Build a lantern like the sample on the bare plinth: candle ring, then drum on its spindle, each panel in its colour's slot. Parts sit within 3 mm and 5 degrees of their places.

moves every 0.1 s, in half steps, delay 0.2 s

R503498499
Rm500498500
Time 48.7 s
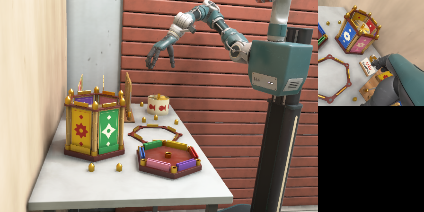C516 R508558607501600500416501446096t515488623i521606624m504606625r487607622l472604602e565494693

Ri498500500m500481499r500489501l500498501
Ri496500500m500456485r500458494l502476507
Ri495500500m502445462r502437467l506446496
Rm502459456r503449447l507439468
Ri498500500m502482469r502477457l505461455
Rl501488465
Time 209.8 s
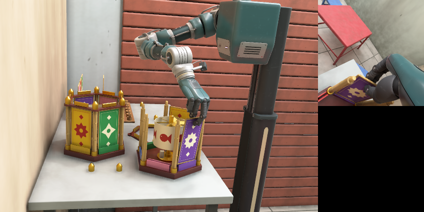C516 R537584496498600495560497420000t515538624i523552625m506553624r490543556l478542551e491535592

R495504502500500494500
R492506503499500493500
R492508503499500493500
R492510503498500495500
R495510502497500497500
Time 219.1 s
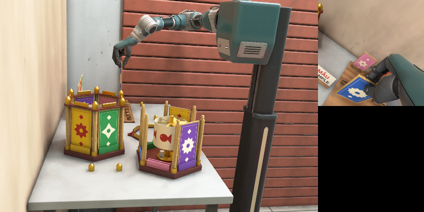C516 R465562612494600502402494483000t514537624i524551626m506552625r490543556l478542551e538508686

R547506389502500496500
R537504387
R531504385
R527504383501500498500e398532412
R523506384503500497500
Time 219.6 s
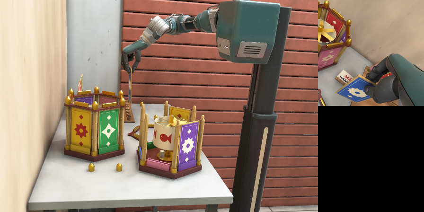C516 R475563584496600502401496484000t514537624i524551626m506552625r490543556l478542551e517516672

R519506382
R517508381
R515508383501500498500e436524380
R514510384e447518378
R514510384e459516376
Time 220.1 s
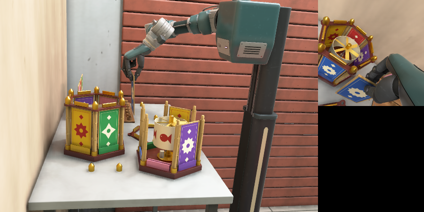C516 R479565555498600504401498484000t514537624i524551626m506552625r490543556l478542551e494524642

R515514383501500498500e469518377
R514516384e481516379
R514520384e491516381
R517524388502500501500e501518385
R520532391e509520391
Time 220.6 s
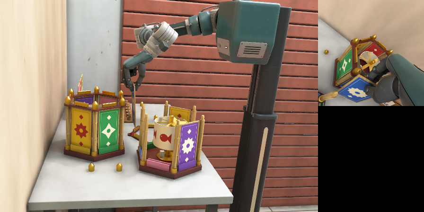C516 R482569528499600505401500484000t514537624i524551626m506552625r490543556l478542551e487528611

R524540402500500500500e515518402
R526544428
R526542459
R518526484
R509510495
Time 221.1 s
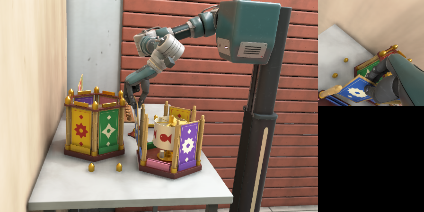C516 R488579507499600506401500484000t514537624i524551626m506552625r490543556l478542551e491533589

hold
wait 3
R502498501
R501498503
hold
hold
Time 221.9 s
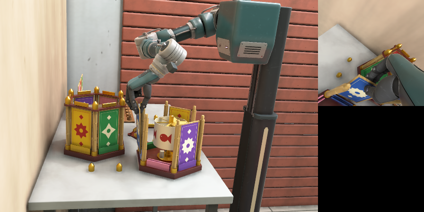C516 R489580507499600506401500484000t514537624i524551626m506552625r490543556l478542551e491534589

hold
R504500500500502500500
R511500500500506500500
R515502500500506500500
R515502500500506500500t502514495m500495498
R513502501500506500500
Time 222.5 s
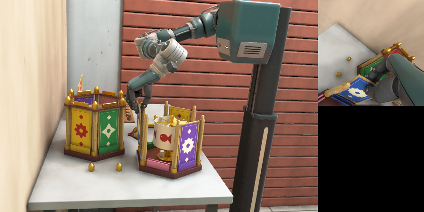C516 R490580507499600505401500487000t514537624i524551626m506552625r490543556l478542551e492535588

R510504502
R506510500500502500500
R504512502
R504512500499500502500
R504512500
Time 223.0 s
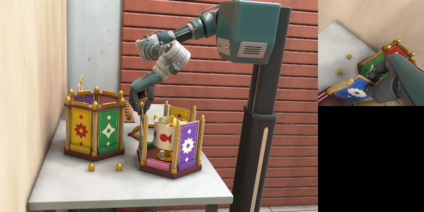C516 R492582507500600505401500490000t514538624i524551626m506553625r490543556l478542551e493536587

R506512500501500503500
R503500499500500500500
R501498498m499493497
hold
hold
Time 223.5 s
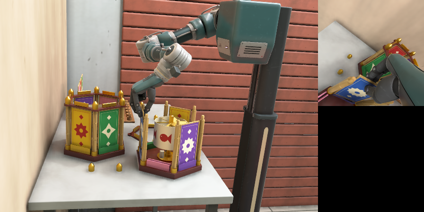C516 R492583507499600505401499489000t514538624i524551626m506553626r490543556l478542551e493537588

hold
hold
R499490497506502502500
R498482495508504506500
R498484495507504505500
hold
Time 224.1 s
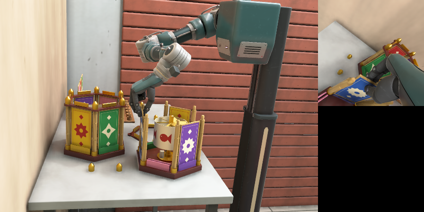C516 R491581507498600507400499490000t514538624i524551626m506553626r490543556l478542551e493536586

hold
hold
R504500500t504513496m500493496
R506502500
R506504500
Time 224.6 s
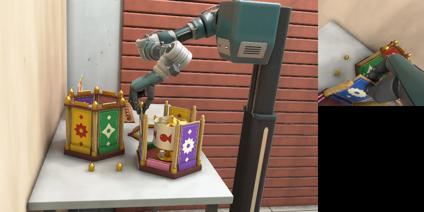C516 R491580507496600509400497492000t514538624i524551626m506553626r490543556l478542551e493535585

R506508502
R504510502
R504512500501500503500
R504512500
R506512500
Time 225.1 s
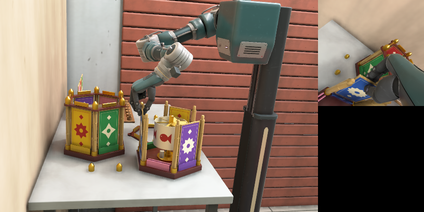C516 R492582507496600509400497492000t514538624i524551626m507552625r490543556l478542551e493537585

R506512500499500502500
R501498498500500500500
R499494497
hold
hold
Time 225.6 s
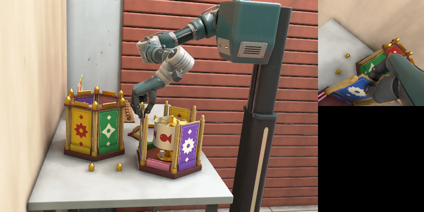C516 R492583507495599509400496492000t516538624i524551626m507552625r490543556l478542551e494537584

hold
hold
R499490497505494498500
R495484496509490495500
R495486496506492496500
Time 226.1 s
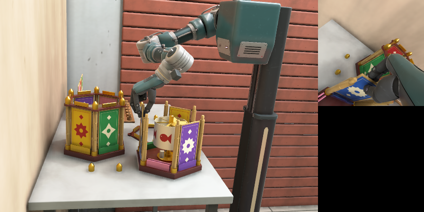C516 R492582507496599511401497489000t516537624i524551626m507552625r490543556l478542551e494537584

Rt501514495
hold
hold
R504500502501500498500
R506502502
R506504500501500498500
